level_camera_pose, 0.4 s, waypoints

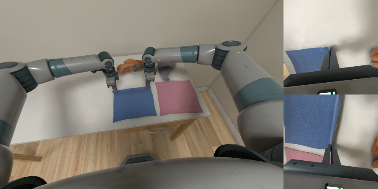R 43 628 507, 0 100 0, -16 0 99, 4. L -184 628 468, 0 100 1, -16 0 99, 4. Base. Head -8 55. Camera 1488, 0 82 57, 100 0 0
R511657377500600500484500599004 L454657367500600501484500599004 B500500500 E500500

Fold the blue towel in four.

R512648367499600508484492598000 L455648357499600508484492598000
